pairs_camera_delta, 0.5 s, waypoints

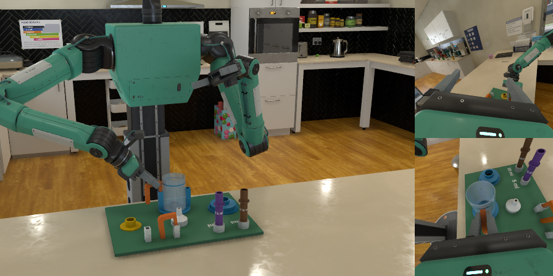R -160 138 1415, 69 60 39, 29 27 -92, 13. L 5 -181 1404, -60 29 -74, -70 26 67, 110. Base. Camera 1515, 0 -96 -28

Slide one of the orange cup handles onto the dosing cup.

R: position x=+0 y=+8 z=+2 rotation rx=-0.4 ry=+0.1 rz=-0.4 grip=+17 | L: position x=+0 y=+0 z=+0 | base forward=+0 left=+0 turn_left=+0.0
